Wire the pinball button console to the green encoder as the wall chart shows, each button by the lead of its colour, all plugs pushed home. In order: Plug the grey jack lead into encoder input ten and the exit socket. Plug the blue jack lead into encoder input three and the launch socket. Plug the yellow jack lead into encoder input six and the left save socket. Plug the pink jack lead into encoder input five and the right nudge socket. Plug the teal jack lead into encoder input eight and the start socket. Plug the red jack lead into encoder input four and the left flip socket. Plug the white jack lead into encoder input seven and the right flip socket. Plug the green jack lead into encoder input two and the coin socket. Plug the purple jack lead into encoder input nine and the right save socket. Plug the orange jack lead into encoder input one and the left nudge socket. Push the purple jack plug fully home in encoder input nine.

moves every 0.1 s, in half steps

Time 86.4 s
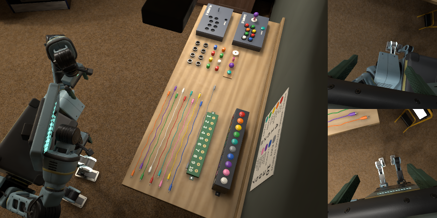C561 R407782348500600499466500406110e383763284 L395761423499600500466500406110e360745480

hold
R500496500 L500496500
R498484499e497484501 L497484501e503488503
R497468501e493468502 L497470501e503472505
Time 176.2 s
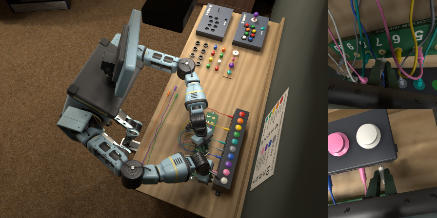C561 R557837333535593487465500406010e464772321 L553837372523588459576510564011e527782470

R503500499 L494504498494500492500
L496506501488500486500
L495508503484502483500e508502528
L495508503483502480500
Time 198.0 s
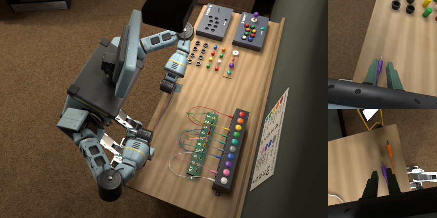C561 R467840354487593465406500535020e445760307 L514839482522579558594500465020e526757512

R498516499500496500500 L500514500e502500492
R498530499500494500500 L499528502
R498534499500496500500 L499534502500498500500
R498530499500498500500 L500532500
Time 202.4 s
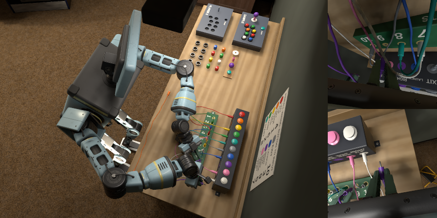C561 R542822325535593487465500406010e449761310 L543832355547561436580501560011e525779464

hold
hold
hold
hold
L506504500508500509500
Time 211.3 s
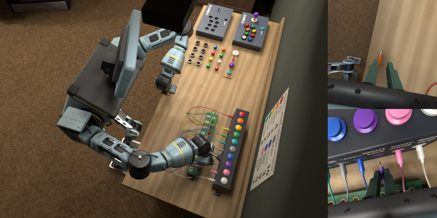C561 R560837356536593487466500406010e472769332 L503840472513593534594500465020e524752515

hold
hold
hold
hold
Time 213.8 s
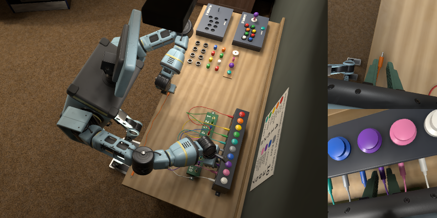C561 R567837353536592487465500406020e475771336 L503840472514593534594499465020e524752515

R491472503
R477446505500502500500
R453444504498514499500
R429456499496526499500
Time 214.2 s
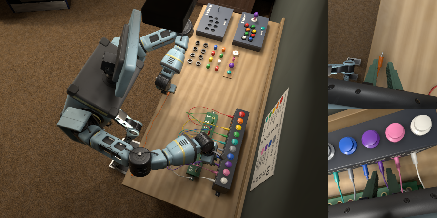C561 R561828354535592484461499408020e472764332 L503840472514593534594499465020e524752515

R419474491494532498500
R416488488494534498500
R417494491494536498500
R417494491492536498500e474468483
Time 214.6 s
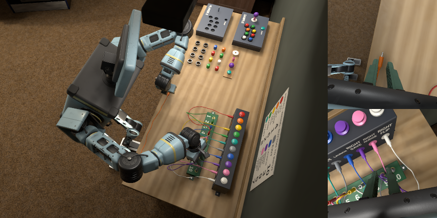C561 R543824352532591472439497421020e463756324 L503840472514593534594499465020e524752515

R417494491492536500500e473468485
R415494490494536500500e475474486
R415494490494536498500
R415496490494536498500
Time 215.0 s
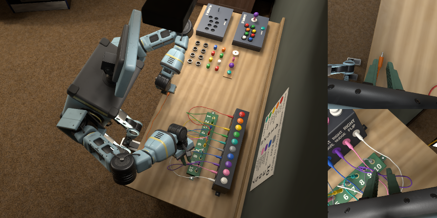C561 R527822350526588461422495437020e458750321 L503840472514593534594499465020e524752515

R415500490494536498500
R413504490494536500500
R415506490494536500500
R414510492492536498500e487490494
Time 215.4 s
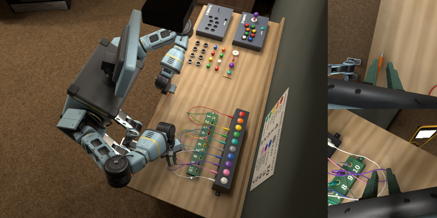C561 R506822348514586451407494464020e453748318 L503840472514593534594499465020e524752515

R414516492492536498500
R414518492494536498500
R414524492494536498500
R414528492494536498500
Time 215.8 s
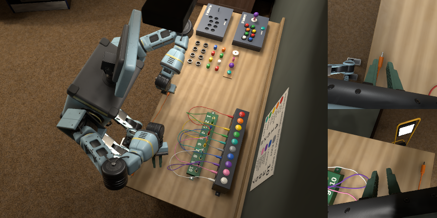C561 R487826346502583444401496490020e451749316 L503840472514593534594499465020e524752515

R414534494494536498500e498514493
R414538494494536500500e502518494
R416538495492536498500e502522492
R418536495492536498500
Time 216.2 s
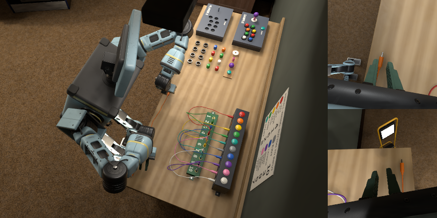C561 R468834345488580441402498518020e450753314 L503840472514593534594499465020e524752515

R428532496494530498500
R445524495496524499500
R470514497
R492504500500504500500
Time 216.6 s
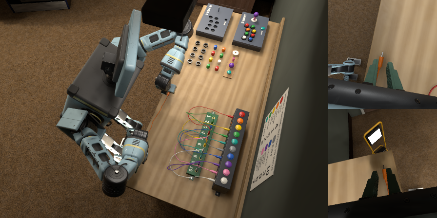C561 R455839344478578442406500534020e450757311 L503840472514593534594499465020e524752515

hold
hold
hold
R498514499 L499516502
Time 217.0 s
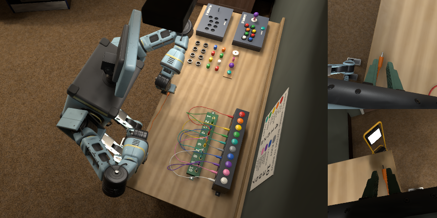C561 R456839344478579442406500535020e449757311 L503840472514593534594499465020e524752515

R497528497500498500500 L499530504502502501500
R499534497 L499534504
R498532499 L500530500e511532499
R498526499 L498524499e510536507
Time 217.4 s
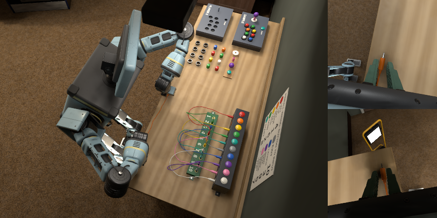C561 R455846343479578442406500534020e452762311 L503846472514593535593500464020e526758513

R500518500 L497518501e508530509
R500508500 L500510500
hold
hold
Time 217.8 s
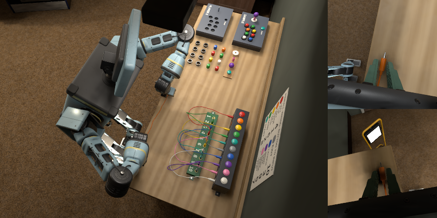C561 R455848343479578441406500534020e453763312 L502848473514593535593500464020e527762514

R502504501502500501480 L501504498498500499480
hold
hold
L504504499
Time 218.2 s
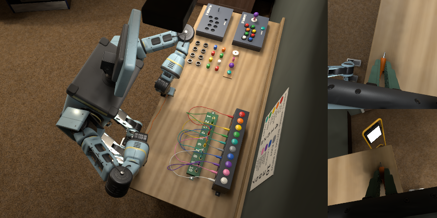C561 R455848344479578442406500534011e453763312 L502848473514593535593500464011e527762514

hold
hold
R503478511506504494500 L501482490500506500500
R509448526512508487500 L500456481500514500500
R522428538517512480500e467446492 L498436474500520500500
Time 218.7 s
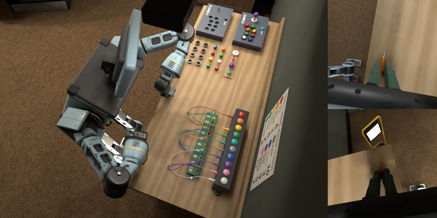C561 R456843346481582446407503537011e450760311 L502844470515593534591500459011e526759513

R534426546519514479500e471448497 L501432471500524500500
R554444555522516477500e487462507 L516442476500526500500
R573466561522516477500 L535456482502528501500
R585480562520514477500 L550472486502528501500e488482517
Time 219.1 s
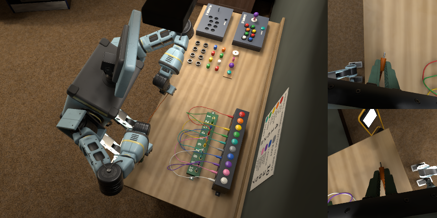C561 R465831356489591459412511547011e447751312 L504832466521593531583500444011e524751513

R590488562520514477500 L558482489500528500500e489490522
R590492562520514477500 L562488488500528500500e492500525
R590494562522514477500 L566492489501530498500e494504525
R592492562522514476500 L568494492501530498500e494506525
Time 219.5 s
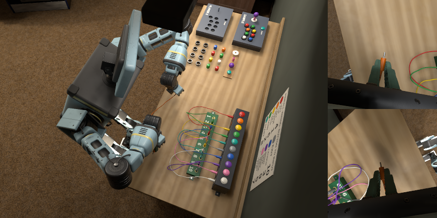C561 R487828372503597476422518560011e455751318 L519828462528593525567500425011e522750519

R592492562520514477500 L566494491500528500500e494506525
R592492562520514477500 L566494491500530500500e493504521
R592492562520514477500 L564494491500530500500
R592492560520514475500 L566492489500528500500
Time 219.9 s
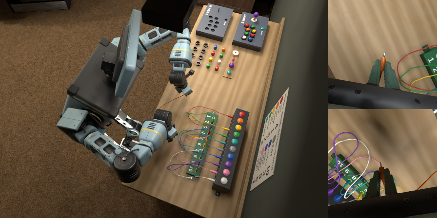C561 R507826386518598490432520571011e462753325 L534827460533593518548500413011e521751523

R592490560520514475500 L566494489500528500500
R592490560520514477500 L566494491501530498500
R592490560520514477500 L564494491501530498500
R590490560520514477500e532514544 L564494489500530500500
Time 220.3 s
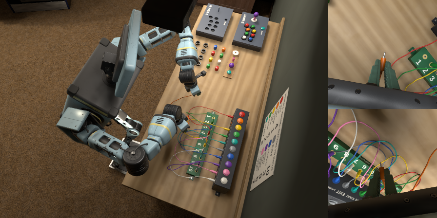C561 R525824398532595500443520579011e470757333 L547826458536593511531500405011e520753526

R590490560520514475500e532516546 L564494491500528500500
R592490560520514475500e530520545 L564492491500528500500
R593490558520514477500e533522550 L564492491502530501500
R591488558518514476500 L564494491502530501500
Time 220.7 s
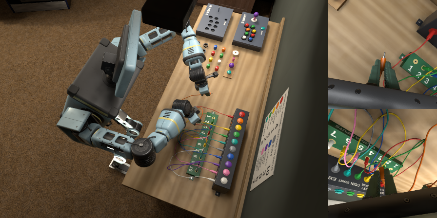C561 R545821411549587510455516588011e477761343 L561824456537593503509500400011e521755526

R593490558520516475500 L564494489500530500500
R588498555520516475500 L562494488500528500500e506502487
R577510547520514475500 L562494490500528500500
R553534531518514476500 L562492490500530500500
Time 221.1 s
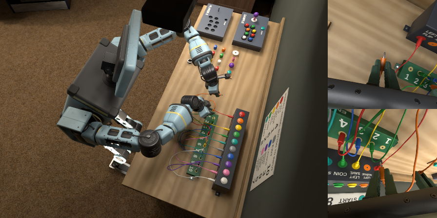C561 R567820425567573516469507595011e483768356 L577823453536593494484500401011e522756524

R527558515515512479500 L562494490500530500500
R511558505511510485500 L553494491501524498500
R504546501510506488500 L538496493501518498500
R500526500 L520496496500510500500
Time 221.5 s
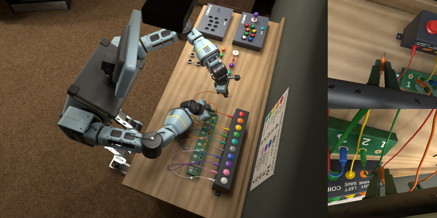C561 R571831427576562518476501597011e484779357 L588822452535593487466500406011e524759520

hold
hold
hold
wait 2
R501500498
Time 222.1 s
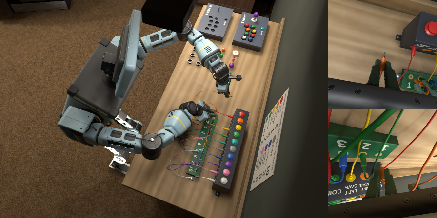C561 R570832427576562518476501597011e483780357 L589821451535593486465499406011e524760520

hold
R501502498
hold
hold
hold
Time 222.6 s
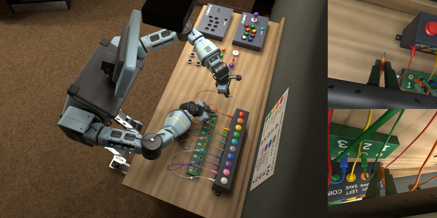C561 R570832427576562518476501597011e483781356 L589821451535593487465499406011e524760520

R502506501
R502512501
R502518501
R502522501e501508504
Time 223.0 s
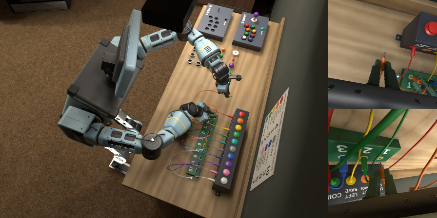C561 R571835427576562518476501597011e483782357 L589821452535593487465499406011e524760520

R501526498e501510504
R501530498500502500500e499518504
R501534498e500522506
R503544499e500526506 L503504499
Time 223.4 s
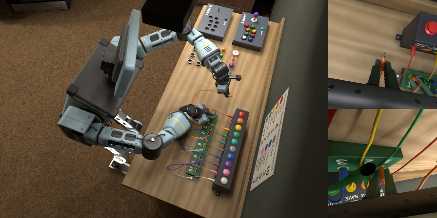C561 R571840427577561518477501597011e483785358 L589821452535593487465499406011e524759520

R503538499e499520504
R501538498
R501540498
R501536498
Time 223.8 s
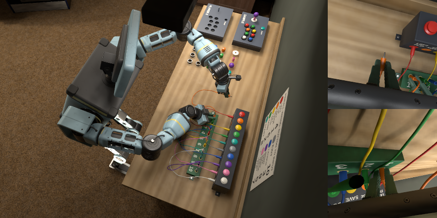C561 R571841427579559518477501597011e483787358 L589821451535593487465499406011e525760520

R501516498
R501498498
R501494498
hold
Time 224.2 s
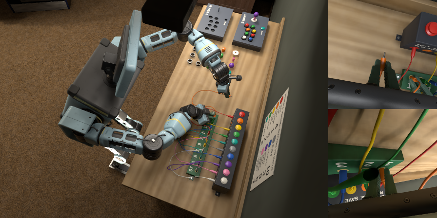C561 R571841427576562518477501597011e484786358 L590822451534593487465499406011e525760520

hold
hold
R501494498500500500510
R501494498501500498509
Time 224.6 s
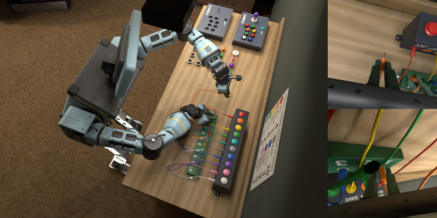C561 R571840427577562518477501597021e484786358 L589821451535593486465499406011e525760520

hold
hold
R497498497 L499500496
R479480493 L491500474
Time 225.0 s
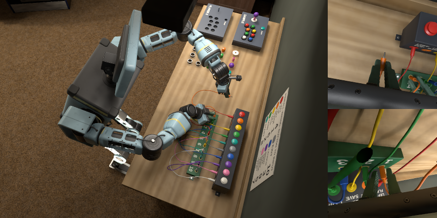C561 R570839427577562518477501597020e483785357 L589821451535593486465499406011e525760519

R457458489e492464464 L481500448
R440442477499498502500 L471500426
R435436467497496503500 L467500416e510488442
R440434452494494506500 L467500412e507486437
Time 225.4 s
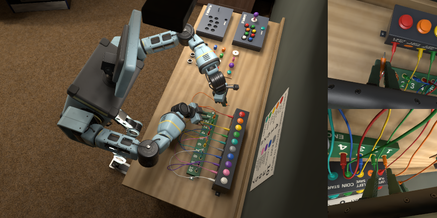C561 R559828422576562518476502597020e480776346 L584822437534593487465500406011e527758510

R446438439493490508500 L470502415e506490435
R448442433491490510500 L480518424
R448442431491490510500 L491534436
R448442431491490510500e442444436 L507548458499502497500
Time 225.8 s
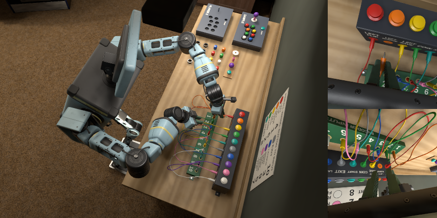C561 R546813406570569519468506595020e471763331 L579827419534593487465500406011e528759495

R449440429491488510500e436444438 L517554478
R448440431491488510500e432448443 L518550491
R448442431493490510500e431460447 L514538494500500500500
R447444429493490510500e428470448 L509518499
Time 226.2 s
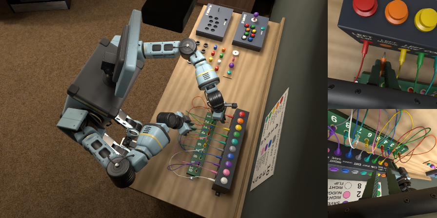C561 R535800390564574520461510591020e456752318 L583836417535593486465500406011e529765490

R444450424491488510500e422476448 L502506501
R443460421489488509500 L500500500
R440472418489488509500
R440484418491488510500
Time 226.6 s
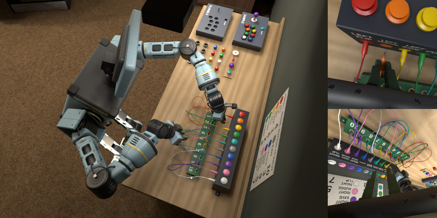C561 R522792373557580519452514587020e439750307 L583837417535593486465500406011e529765490

R439498414490488512500
R439516414490488512500e421524463
R440528416488490511500e424526468
R440534416488490511500e427532473
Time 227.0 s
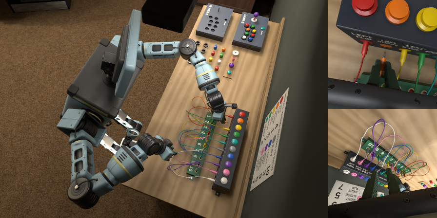C561 R508796354549585517444517581020e421755299 L583836417535593486465500406011e530765490

R443536419491488510500e427536477
R452532433493490508500
R462524448494494506500
R479514473494496505500
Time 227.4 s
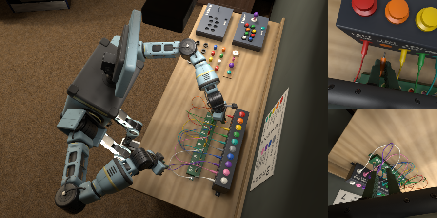C561 R498802340544589516437517576020e408762295 L583836417535593486465500406011e530766490

hold
hold
hold
hold
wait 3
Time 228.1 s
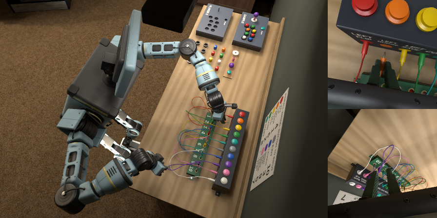C561 R498802340543589515437518576020e407763295 L583837417535593486465500406011e530766490

L505500497
L512500495
L519500493
L526500491
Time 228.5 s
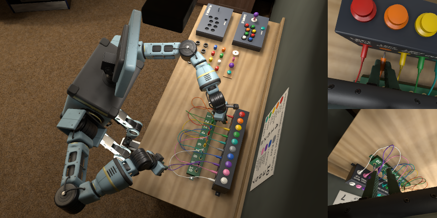C561 R498802340543589515437518576020e407763295 L585837416535593486465500407011e530767488

L528500490
L528500490
R500500500 L528500490
L528500490
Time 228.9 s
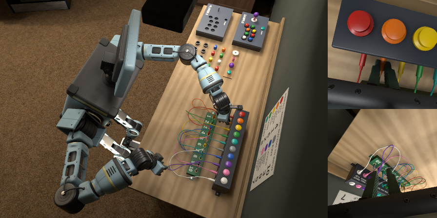C561 R498802341543589515437518576020e407763295 L590837414533593487465500406011e529769483

L524500491
L521500492
L509500497
L497500501
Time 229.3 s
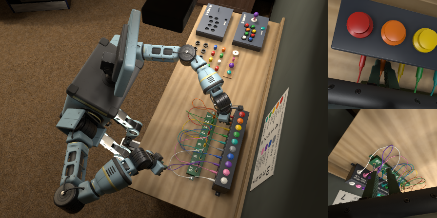C561 R498802341543589515437518576020e407763295 L590837414533593488465500406011e529769483

L495500503
hold
hold
hold
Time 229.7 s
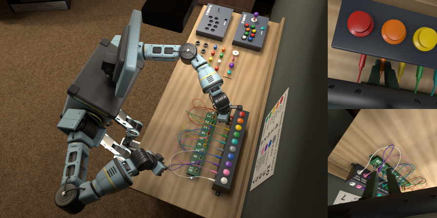C561 R498802340543589515437518576020e407763295 L590837414535593486465500406011e530769485

L496498501500500500510
L496498501500500500509
hold
hold
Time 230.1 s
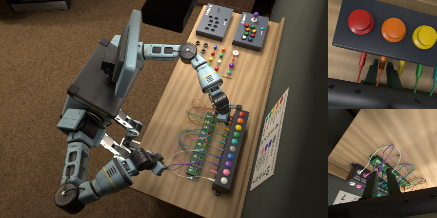C561 R498802340543589515437518576020e407763295 L589836414535593486465500406020e529768485

L499496502
L490470505
L480440510500498500500
L468422523499492502500
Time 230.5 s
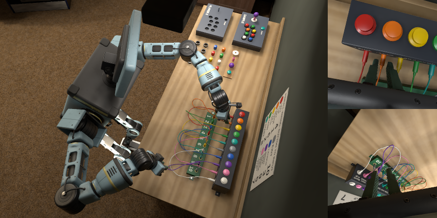C561 R498802340543589515437518576020e407763295 L588832415535593486465500406020e529764488

L457416537499488502500
L452416548499484502500e484440558
L450422553499482502500e480442559
L449424557499480502500e478448558
